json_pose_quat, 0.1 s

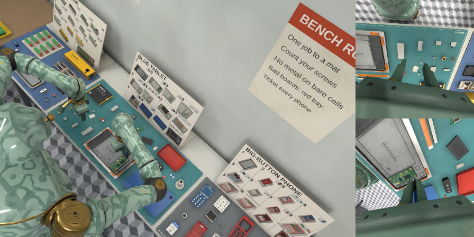R 433 -78 71, -5 -17 -98, 97 -25 0, 11. L 406 210 85, 0 0 -100, 18 98 0, 43. Base. Camera 57 -499 1282, 48 27 -84, 68 -72 15
{"right": {"position": [0.433, -0.078, 0.071], "rotation": [0.054, 0.786, 0.612, -0.071], "gripper": 0.011}, "left": {"position": [0.406, 0.210, 0.085], "rotation": [0.001, -0.091, -0.996, 0.000], "gripper": 0.043}, "base": [0.000, 0.000, 0.000]}

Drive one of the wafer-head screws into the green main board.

{"right": {"position": [0.435, -0.079, 0.068], "rotation": [0.045, 0.837, 0.541, -0.072], "gripper": 0.000}}
